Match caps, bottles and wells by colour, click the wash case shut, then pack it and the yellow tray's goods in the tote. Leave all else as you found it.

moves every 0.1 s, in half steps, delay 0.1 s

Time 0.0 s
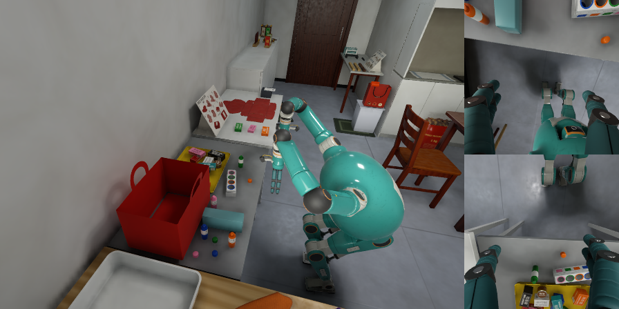C534 R575690554500600500485500401126t500425646i512574647m488574647e610654617 L554687472500600500514500599126t500575645i512426647m488426647e576653405

hold
R500496500 L500496500
R500488500e490504500 L500488500e490504503
R501478498e484502500 L503478500e485502503
R500470500e486492499 L500470500e489492504
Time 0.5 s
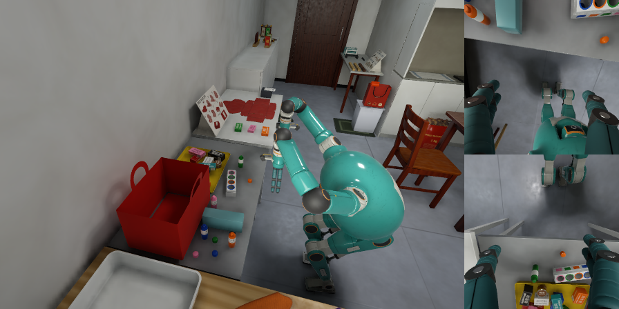C534 R575688554500600500485500401126t500425646i512574647m488574647e609654617 L554685472500600500514500599126t500575645i512426647m488426647e575653406

R502460501502500501500e488484496 L500460500e491484505
R502452501e489480494 L502452501e491478508
R500454500e491476495 L502454501e494476508
R500458500e494474495 L500458500e496474505
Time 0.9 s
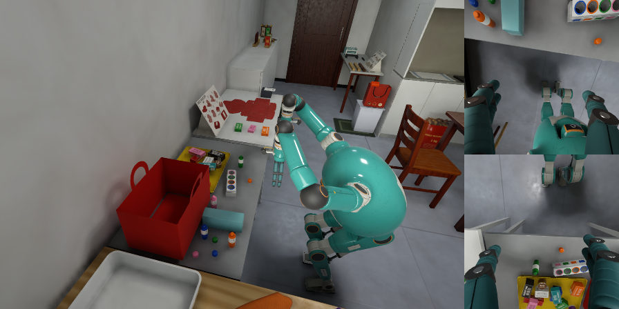C534 R575679554500600500485500401126t500425646i512574647m488574647e606651616 L554675472500600500514500599126t500575645i512426647m488426647e573650407

R500462500e497472498 L500462500502500501500e499472502
R500460500e498470496 L500460500e500470503
R500462500e500472497 L500464500e499470504
R500462500e498472496 L500462500e499470504
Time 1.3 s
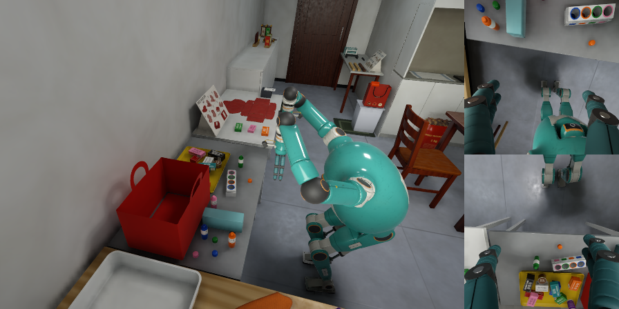C534 R575669554500600500485500401126t500425646i512574647m488574647e605645615 L554666472499600501514500599126t500575645i512426647m488426647e573644408

R500462500e500470497 L500462500e499468504
R501460498499500502500e500468497 L500460500e502464504
R501456498e500466497 L501456498499500502500e505460504
R500458500e501464496 L501458498e506460502
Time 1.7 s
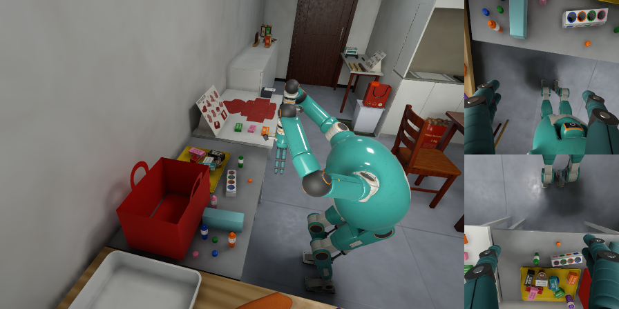C534 R575661554499600500485500401126t500425646i512574647m488574647e605638614 L554657472499600500514500599126t500575645i512426647m488426647e573636409

R500460500e501464496 L500460500e506460502
R500458500502500501500e501464496 L500458500e506458502
R500454500e507456495 L502454501e509454502
R502460501e508460496 L502460501e510458500
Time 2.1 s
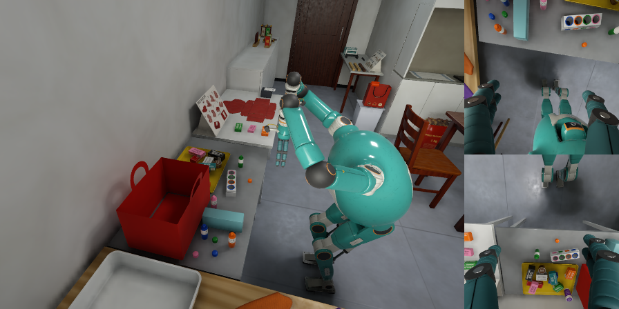C534 R575651554499600500485500401126t500425646i512574647m488574647e605630613 L555647471499600500514500599126t500575645i512426647m488426647e574627410

R502464501e507464498 L500464500e507462501
R500460500e508460496 L500460500e509460502
R500456497e512454494 L500456500e512456502
R500458500e512456494 L500458500e513456503
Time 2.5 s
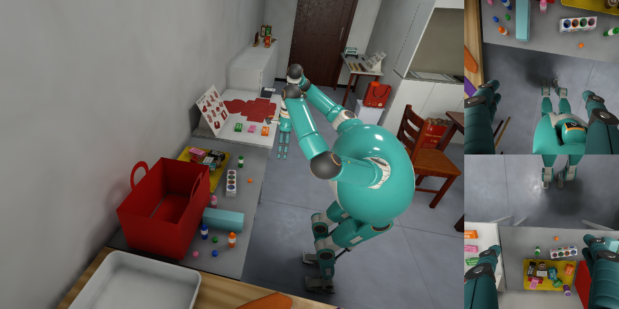C534 R576642554499600500485500401126t500425646i512574647m488574647e607620612 L555638472499600500514500599126t500575645i512426647m488426647e576618410

R499466502e512464494 L498466499e514460501
R497478500498500499500e514470496 L497478500e514468501
R496488499500500497500e511478496 L496490502500500497500e512478502
R496498499 L494500501
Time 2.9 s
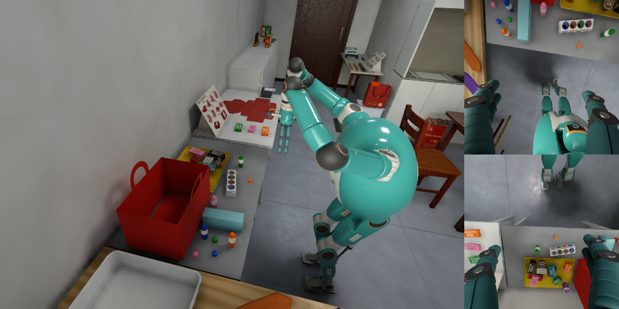C534 R575635554499600500485500401126t500425646i512574647m488574647e610612611 L554631472499600500514500599126t500575645i512426647m488426647e579609411

R496508502 L496508499
R499498502500500500500
L503492500
hold
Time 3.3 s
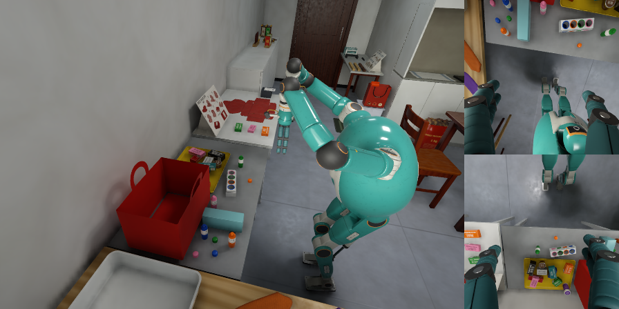C534 R575636555501600500485500401126t500425646i512574647m488574647e610611611 L553632472501600500514500599126t500575645i512426647m488426647e580608411

hold
B506500498
B518500494
B533500490
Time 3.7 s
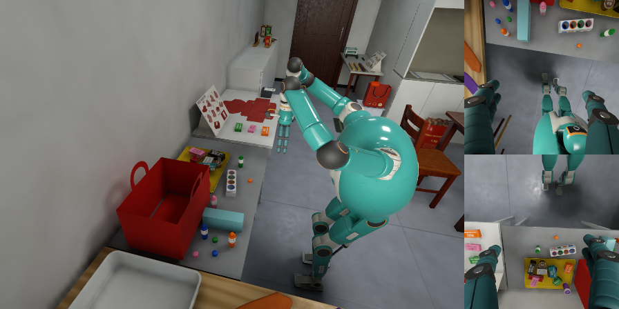C534 R574635555500600500485500401126t500425646i512574647m488574647e610611611 L553632472500600500515500599126t500575645i512426647m488426647e579608411

B546500487
B554500484
B557500483
B556500483
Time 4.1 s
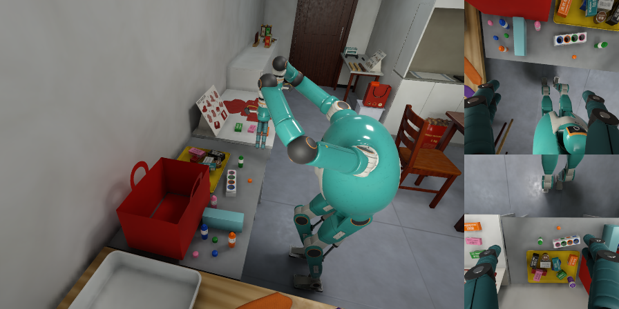C534 R555636563501600500480500402126t500425646i512574647m488574647e596611616 L530632481500600500519500598126t500575645i512426647m488426647e557608418

B550500484
B541500487
B528500492
B513500496
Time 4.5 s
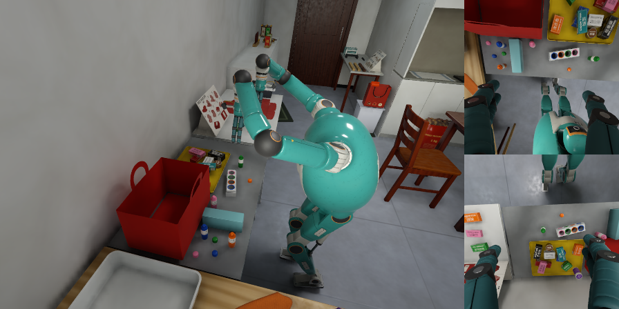C534 R537636571501600500476500403126t500425646i512574647m488574647e580611623 L508633490501600500523500597126t500575645i512426647m488426647e531608427

hold
hold
hold
hold
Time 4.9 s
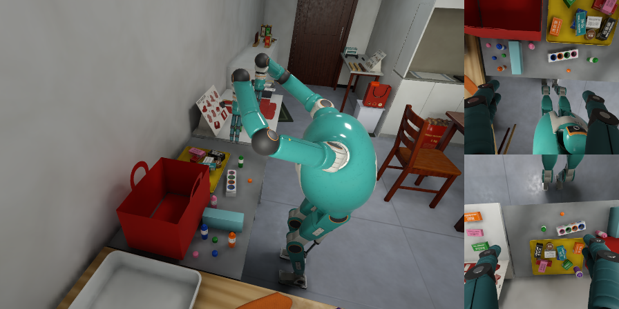C534 R537635571500600500476500403126t500425646i512574647m488574647e577611624 L509632491500600500524500597126t500575645i512426647m488426647e528608428

hold
hold
hold
hold
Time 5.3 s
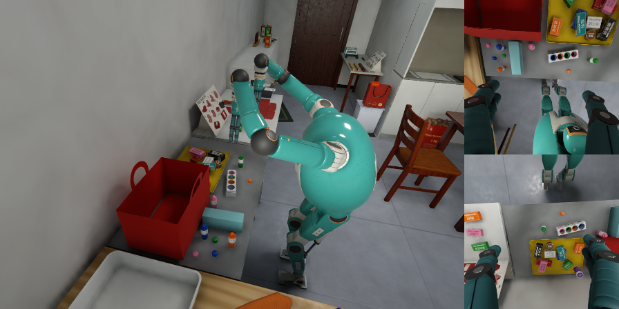C534 R537635571500600500476500403126t500425646i512574647m488574647e577611624 L508632491500600500524500597126t500575645i512426647m488426647e528608428

hold
L505520509500506500500t500498500i500502500m500502500e501498498
L512542520500514500500t500490500i500510500m500510500e501498498
L516564531500522500500t500488500i500512500m500512500e501498498
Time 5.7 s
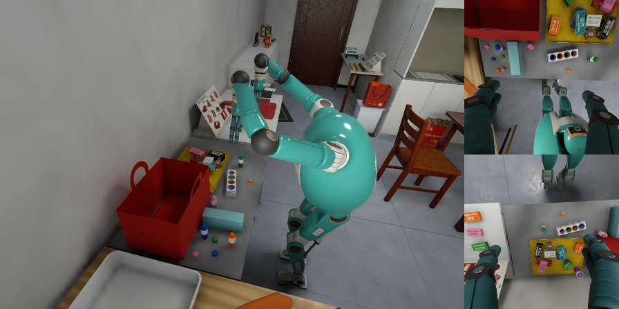C534 R537635571500600500476500403126t500425646i512574647m488574647e577611624 L508635492500600500527500596126t500574646i512428647m488428647e528608428

L520582539500528500500t500489500i500511500m500511500e493512505
L523590542500530500500t500492500i500511500m500511500e484528513
L523590544503530500500t500494500i500511500m500511500
L523590544503528500500t500495500i500511500m500511500
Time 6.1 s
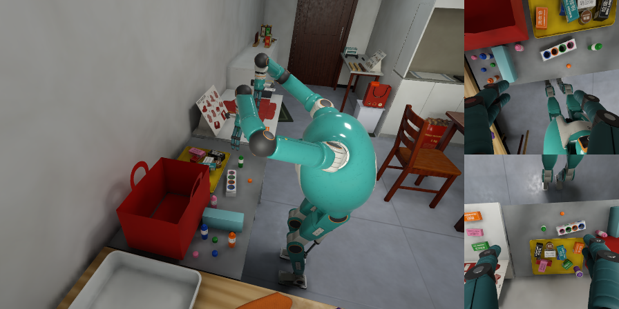C534 R537635572500600500476500403126t500425646i512574647m488574647e578611624 L513653501500600499546501589099t500560646i512443647m488443647e526611429

L525588546502528501500t500494500i500511500m500511500
L525588546500530500500t500493500i500511500m500511500
L525590546500530500500t500492500i500511500m500511500
L525588546500528500500t500492500i500512500m500512500
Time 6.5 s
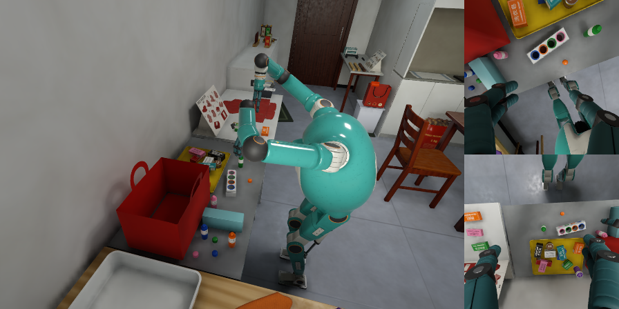C534 R537635571500600500476500403126t500425646i512574647m488574647e577611624 L518673511500600499565500576079t500552646i512456647m488456647e521620436

L525588546503526500500t500491500i500512500m500512500
L525588546503528500500t500491500i500511500m500511500e489544542
L525588543500528500500t500491500i500505500m500505500
L525590543500530500500t500489500i500504500m500504500
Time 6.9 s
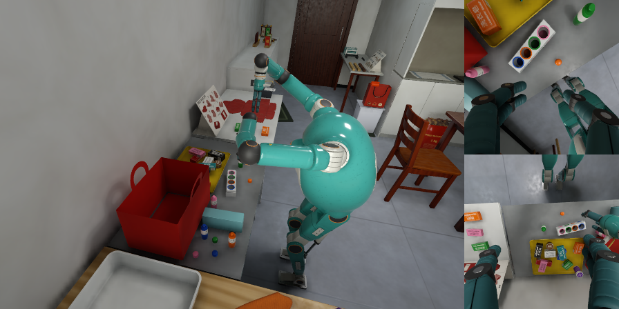C534 R537635571500600500476500403126t500425646i512574647m488574647e577611624 L524693521500600500580500560055t500542646i512469647m488469647e518631445

L523590542502530501500t500489500
L523590542502530501500t500489498i500510498m500510498
L522592540502532501500t500497500i500501500m500501500
L521594537502532501500t500499500
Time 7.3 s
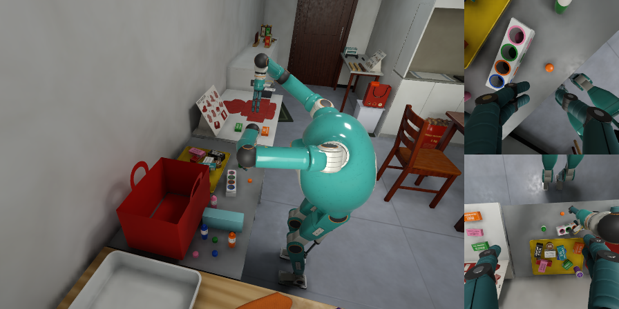C534 R537635571500600500476500403126t500425646i512574647m488574647e577611624 L529713530500600499592500540036t500529645i512475646m488475646e517643456

L519592533502530501500
L514580527500522500500i500498500m500498500
L509562517501512498500
L505538507503506500500
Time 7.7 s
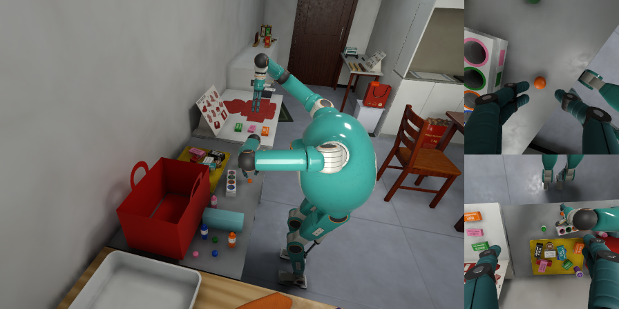C534 R537635572500600500476500403126t500425646i512574647m488574647e577611624 L532732537500600499598500521040t500530646i512473647m488473647e520655466

L502514501502502501500
L500502500
hold
hold
L498500499
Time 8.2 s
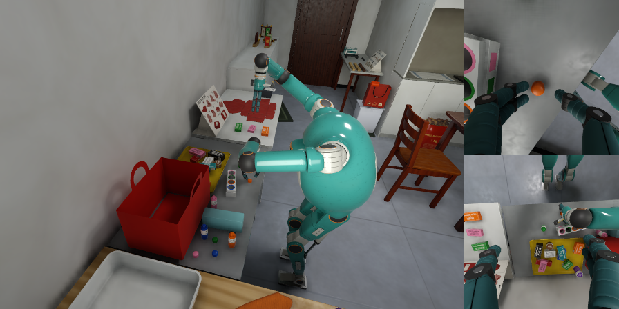C534 R537635571500600500476500403126t500425646i512574647m488574647e577611624 L532736538500600500598500520040t500530646i512472647m488472647e520658467

L500504497
L500508497
L498510496
L497510498
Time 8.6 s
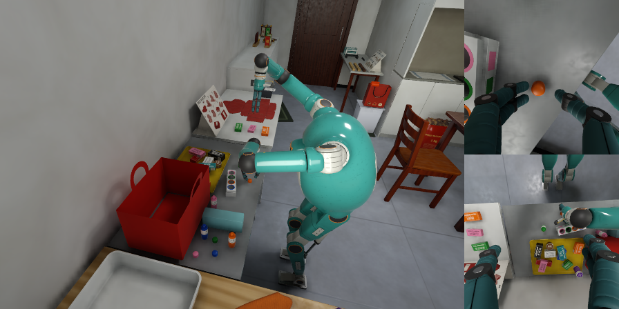C534 R537635571500600500476500403126t500425646i512574647m488574647e577611624 L532737537500600500598500520040t500530646i512472647m488472647e521658466

L497510498
L500512497
L500512497
L498510496
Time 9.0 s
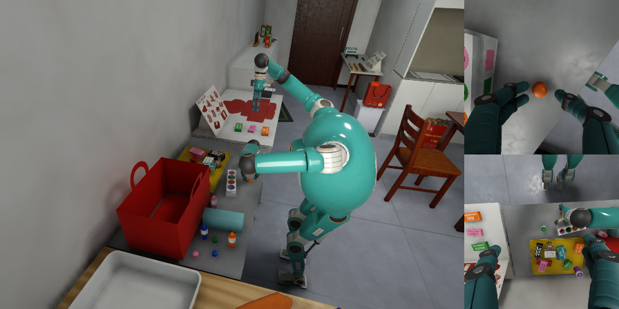C534 R537635571500600500476500403126t500425646i512574647m488574647e577611624 L532739536500600500598500520040t500530646i512472647m488472647e521659466

L498510496
L498512499
L500512500
L502510501
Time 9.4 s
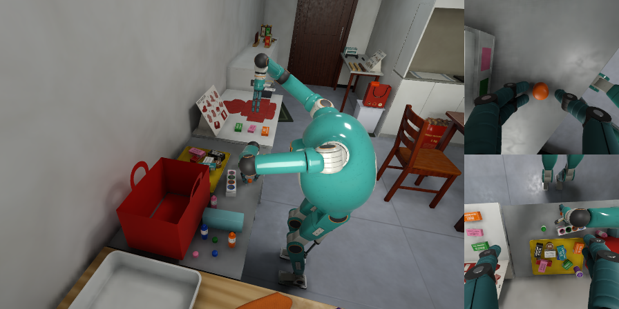C534 R537635571500600500476500403126t500425646i512574647m488574647e577611624 L532742536500600500598500520040t500530646i512472647m488472647e521661466

L500510500
L500500500
hold
hold
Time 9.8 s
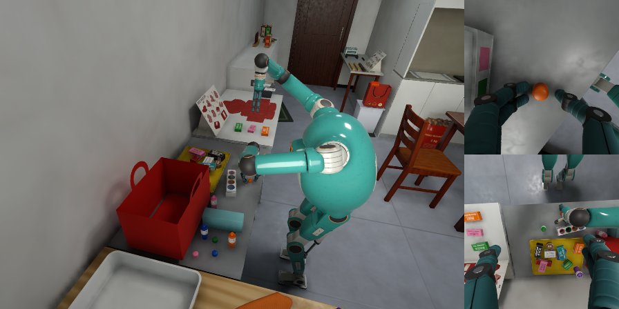C534 R537636571500600500476500403126t500425646i512574647m488574647e577611624 L532742536500600500598500520040t500530646i512472647m488472646e521661466

hold
L500500500
Lm500499501
L500498500
L500496500
L500496500m500499500
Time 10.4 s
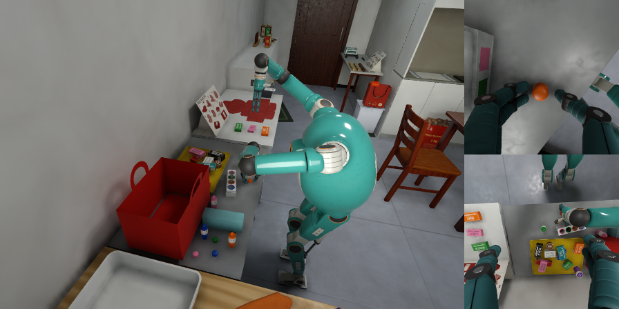C534 R537635571500600500476500403126t500425646i512574647m488574647e577611624 L532742536500600500598500520040t500529646i512472647m488472647e521661466

Lm500500499
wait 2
Lt500495500i500505500m500505500
hold
Lt500495500i500505500
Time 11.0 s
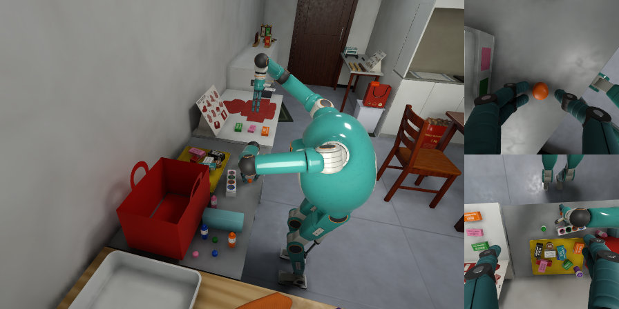C534 R537635571500600500476500403126t500425646i512574647m488574647e577611624 L532741536500600500598500520038t500528646i512473647m488472646e521661466

Lt500495500i500505500m500505500
Lt500495500i500505500m500505500
Lt500495500i500505500m500505500
Lt500495500i500505500m500505500
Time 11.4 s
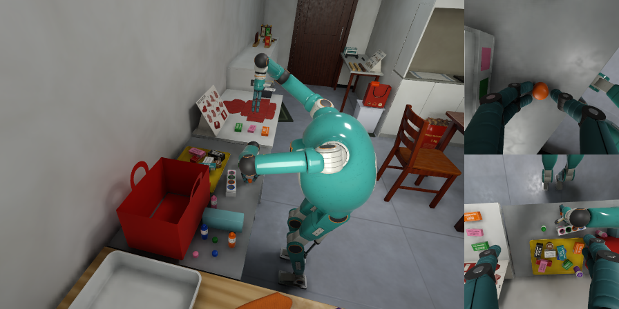C534 R537635571500600500476500403126t500425646i512574647m488574647e577611624 L532741536500600500598500520025t500522646i512480647m488479646e521661466

Lt500495500i500505500m500505500
Lt500500499i500500499m500505500
Li500500499m500505500
Lt500498499i500502499m500501500
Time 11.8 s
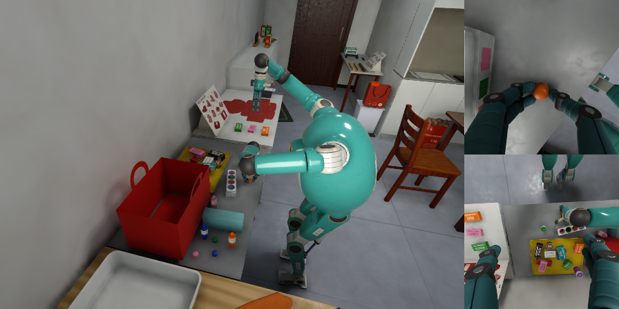C534 R537635571500600500476500403126t500425646i512574647m488574647e577611624 L532741536500600500598500520019t500519646i512482647m488484647e521661466

Lt500490498i500507499m500503499
Lt500486495i500510497m500506497
Li500510497m500508497
L500494500i500511496
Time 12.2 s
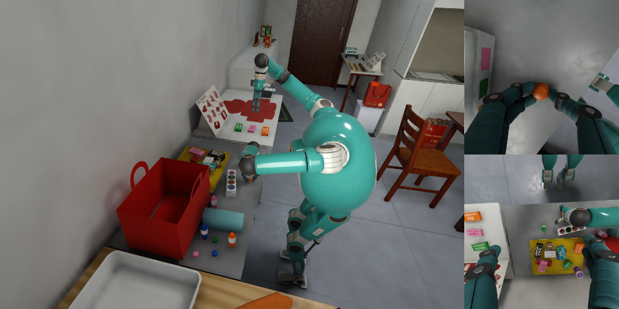C534 R537635571500600500476500403126t500425646i512574647m488574647e577611624 L532741536500600500598500520017t500517645i512482647m488485647e521661466

L498480499500498500500t500488496i500512496m500509497
L494466482500492500500
L489458456500484500500
L484454431500476500500t500487495m500509496
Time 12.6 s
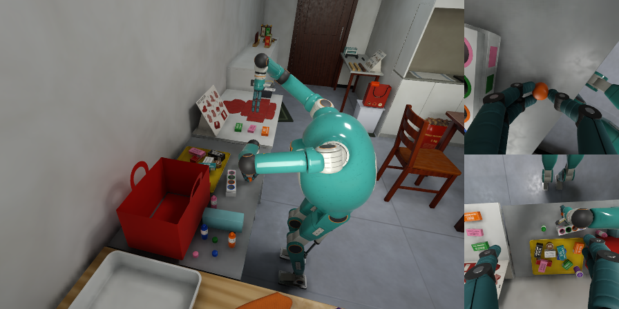C534 R537635572500600500476500403126t500425646i512574647m488574647e577611624 L531737534500600500597500522016t500517645i512482647m488485646e520658464

L478454416500468500500i500512496
L475458406498464499500i500513496
L475462403500464497500t500486494i500514495m500510496
L475468403501466498500t500484494i500515495m500511496
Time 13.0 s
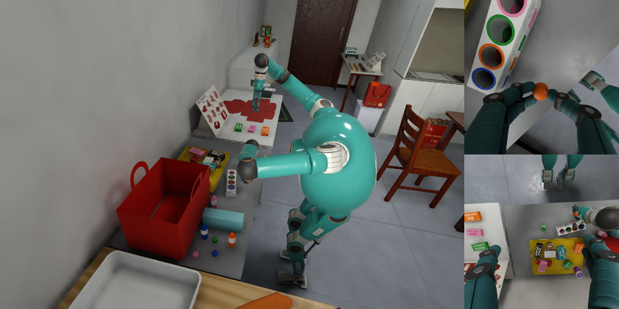C534 R537635571500600500476500403126t500425646i512574647m488574647e577611624 L527727517500600500590500544016t500517645i512482647m488485646e518651445

L475470400500466500500
L475472400498464499500
L473476402498464499500i500515494e536462411
L473478399498466499500
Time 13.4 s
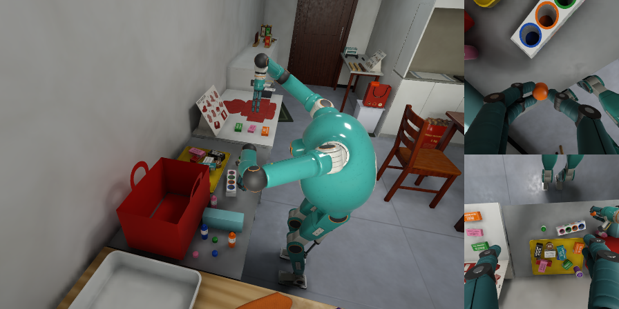C534 R537635571500600500476500403126t500425646i512574647m488574647e577611624 L522721497500600501577499564015t500517645i512482647m488486646e523645422

L473478399498466499500
L475482400498466499500
L474484398497466500500
L474482398499466502500
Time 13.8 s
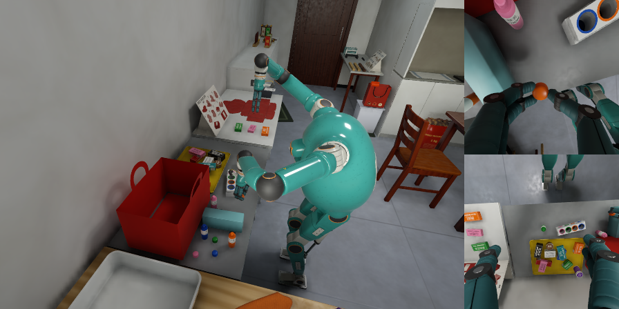C534 R537635571500600500476500403126t500425646i512574647m488574647e577611624 L516716472500600501554499584015t500517645i512483647m488486646e534637403

L473484399500466500500
L473488399498468499500
L473492396498468499500
L473494396499470502500
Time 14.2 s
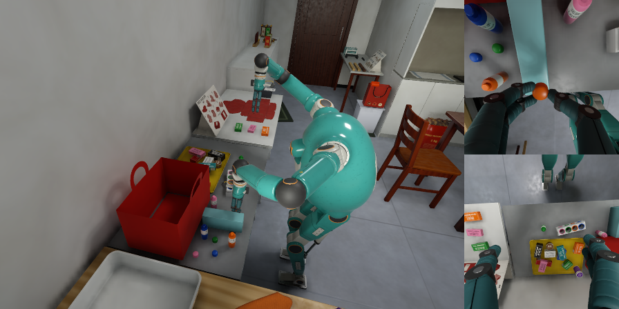C534 R537635571500600500476500403126t500425646i512574647m488574647e577611624 L511713453500600501534499594015t500517645i512483647m488486646e548631390

L474500398497472500500
L479508414498476499500
L483520438500484500500
L490522464499492502500
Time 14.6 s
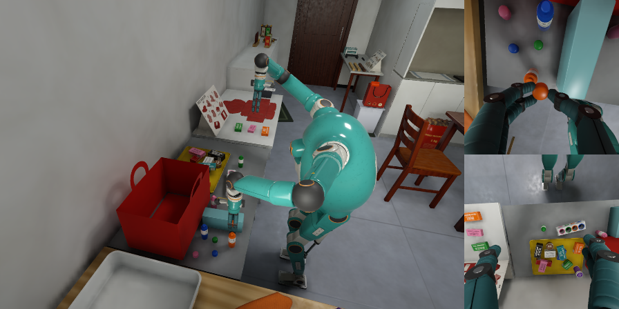C534 R537635571500600500476500403126t500425646i512574647m488574647e577611624 L505712428500600500510500600015t500517645i512483647m488486646e558627384

L497514485
L500504497
hold
hold
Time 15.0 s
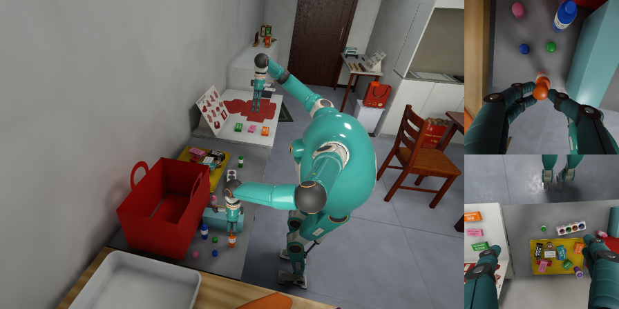C534 R537635571500600500476500403126t500425646i512574647m488574647e577611624 L504715423500600500506500600015t500517645i512483647m488486646e559627383

hold
L499502502
L500506503
L503510502500498500500
L505512504
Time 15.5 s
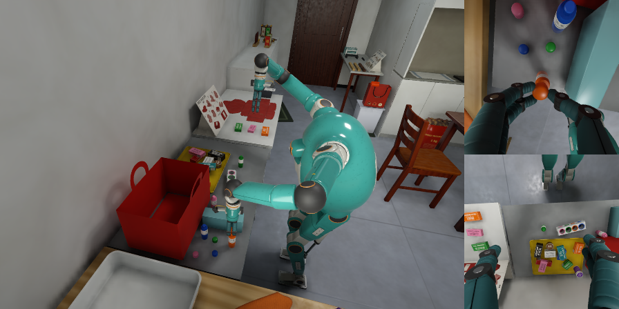C534 R537635571500600500476500403126t500425646i512574647m488574647e577611624 L503716424500600500506500600015t500517645i512483647m488486646e558628383

L503512502e495498503
L503512502
L500510503
L503514502
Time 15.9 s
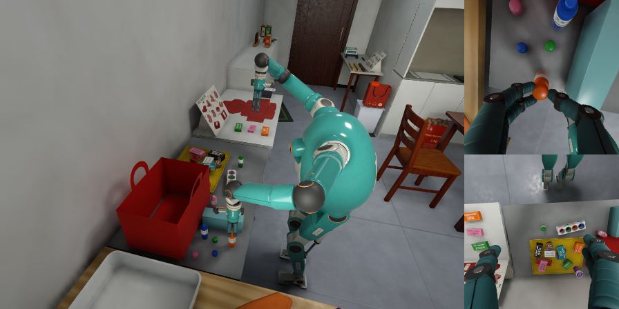C534 R537635571500600500476500403126t500425646i512574647m488574647e578610624 L504718424499600500506500600015t500517645i512483647m488486646e558627384

L500508503
L502510501
L501512498
L500512500
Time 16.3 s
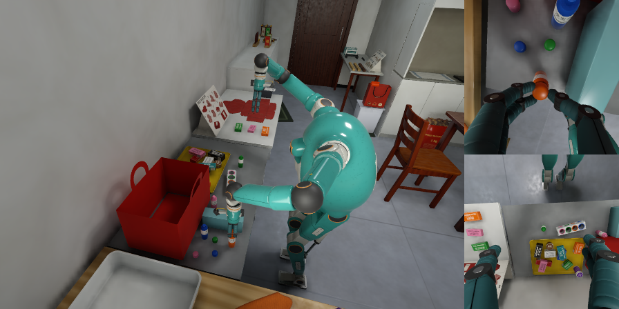C534 R537635571500600500476500403126t500425646i512574647m488574647e578610624 L504721425500600500506500600015t500517645i512483647m488486646e557629384

L500512500
L500500500
hold
Lt500485494i500516494m500510497
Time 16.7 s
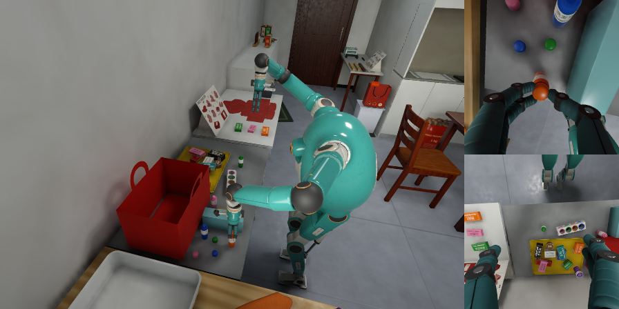C534 R537635572500600500476500403126t500425646i512574647m488574647e578610624 L505722425500600500506500600015t500517646i512483646m488486646e556629384

hold
hold
hold
Lt500487495i500513495m500508497
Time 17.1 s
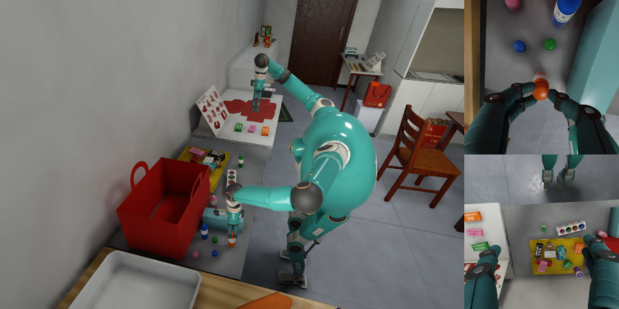C534 R537635571500600500476500403126t500425646i512574647m488574647e578610624 L504722425500600500506500600017t500518646i512482646m488485646e556629384

Lt500494498i500506498m500503499
Lt500501500i500499500m500499500
Lt500502500i500498500m500498500
Lt500503500i500497500m500497500
Lt500504500i500496500m500496500
Lt500510500i500490500m500488500
Lt500508500i500493500m500490500
hold
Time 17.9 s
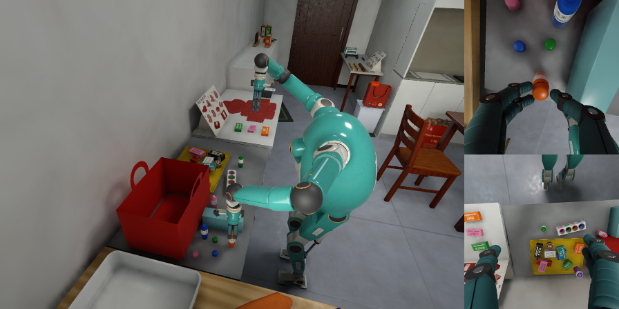C534 R537635571500600500476500403126t500425646i512574647m488574647e578610624 L504722425500600500506500600028t500524646i512477647m488479647e556629384

hold
hold
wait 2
L500502500
hold
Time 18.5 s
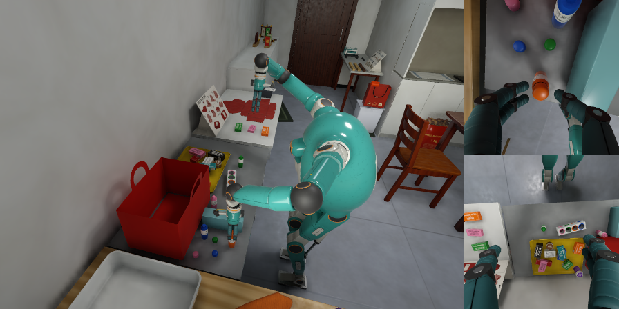C534 R537635571500600500476500403126t500425646i512574647m488574647e578610624 L504722425500600500506500600039t500529646i512472647m488472647e556629384

L500506500501498498500
L498514499501496498500
L498522499500494500500
L500526497500492500500
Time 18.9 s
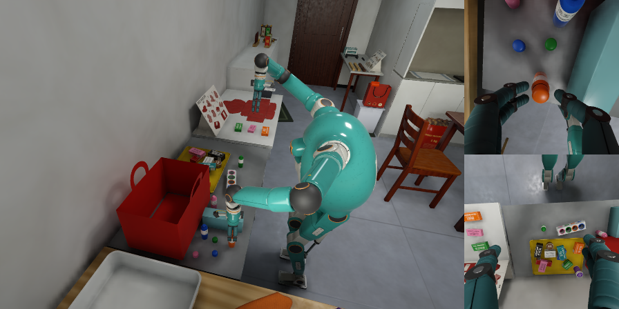C534 R537635571500600500476500403126t500425646i512574647m488574647e578610624 L504724425500600500504500600039t500529646i512472647m488472647e556630384

L500524497500492500500
L500520500500492500500
L500512500
hold
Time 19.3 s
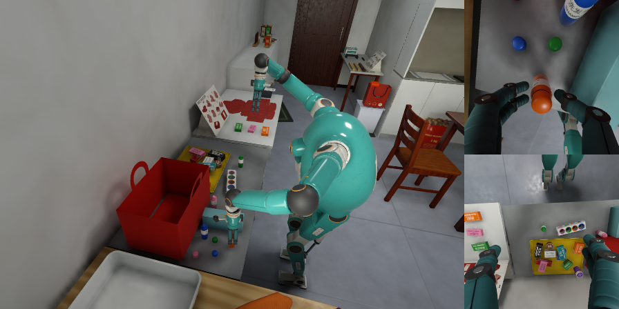C534 R537635571500600500476500403126t500425646i512574647m488574647e578610624 L504729424500600500498500600039t500529646i512472647m488472647e554632385

hold
Lt500497500i500502500m500502500
Lt500494500i500505500m500505500
hold
Lt500494500i500505500m500505500
Lt500494500i500505500m500505500
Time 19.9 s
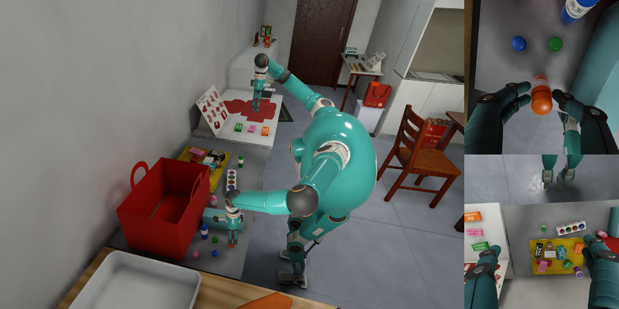C534 R537635571500600500476500403126t500425646i512574647m488574647e578610624 L504729424500600500498500600031t500524646i512476647m488476647e554633385

Lt500494500i500505500m500505500
Lt500499500i500501500m500505500
Lt500494498i500504499m500503499
Lt500488495i500508497m500507497
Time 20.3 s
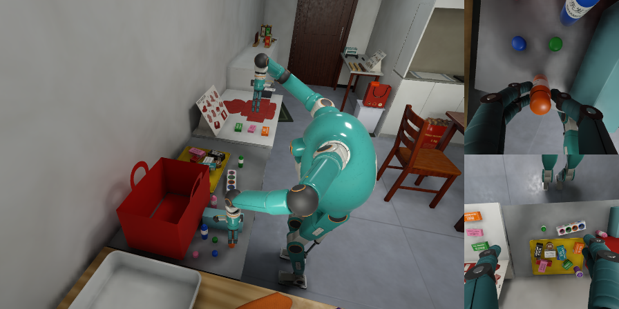C534 R537635571500600500476500403126t500425646i512574647m488574647e578610624 L504729424500600500498500600025t500521646i512479647m488479647e554633385

Lt500485494i500510497m500509497
Li500510497m500509497
L499490502i500511497m500510497
L500476503
